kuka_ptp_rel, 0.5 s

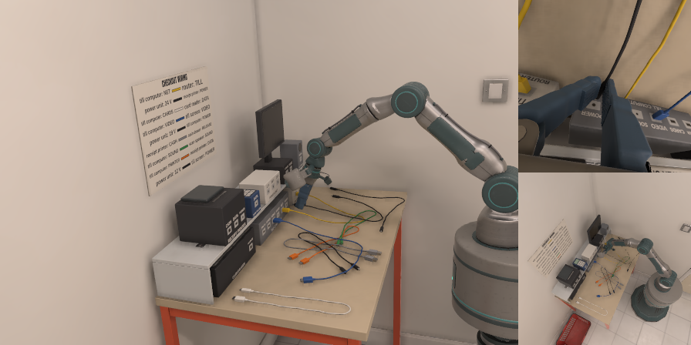R joints 2 41 84 11 36 -17, 741 2 865, 33 10 -94, -14 99 5, 8. Torso joints 79. Base. Camera 8 1621 1594, 46 -83 -31, -88 -46 -8

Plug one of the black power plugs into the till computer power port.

PTP_REL {A1 0.18, A2 3.22, A3 -6.12, A4 1.04, A5 4.32, A6 -4.63}
GRIP(0.0)
